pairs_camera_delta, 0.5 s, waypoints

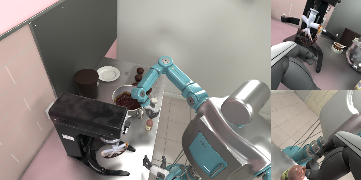R 107 170 1144, -8 70 71, 97 21 -10, 11, tips 15 29 124, 15 66 125, 6 45 63. L 110 388 986, -6 -33 94, 100 4 8, 88, tips 15 5 124, 21 -99 126, 4 -98 125. Camera 1076, 8 -70 -71

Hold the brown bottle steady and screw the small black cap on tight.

R: position x=+0 y=+0 z=+0 grip=-11 thumb thumb_x=+0 thumb_y=+7 thumb_z=-2 index index_x=+1 index_y=-7 index_z=-2 middle middle_x=+0 middle_y=+0 middle_z=+1 | L: position x=+0 y=-25 z=+31 rotation rx=+0.3 ry=+0.1 rz=-0.3 grip=-16 thumb thumb_x=+0 thumb_y=-9 thumb_z=+0 index index_x=+0 index_y=+7 index_z=+0 middle middle_x=+0 middle_y=+7 middle_z=+0
